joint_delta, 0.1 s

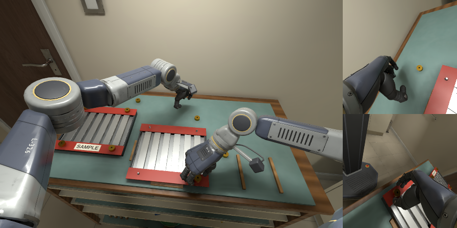R joints 57 82 -103 110 111 -61 -64, 332 -111 926, 0 0 -100, -31 95 0, 38, tips 15 20 125, 24 73 125, 7 73 125, -10 40 64, -21 39 59. L joints -4 90 -103 42 99 -44 1, 647 -107 958, -1 0 -100, -71 70 1, 33, tips 16 -13 109, 15 -80 110, 6 -44 74, -10 -40 66, -21 -39 60. Torso joints 593. Base. Camera 115 -8 1455, 69 -5 -72, -8 -100 0

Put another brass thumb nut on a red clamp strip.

R530527520543490534598499t500500500i500500500m500501500r500500501l500500500 L500500500501500500501501t500500500i500500500m500500500r500500500l500500500 B500500500
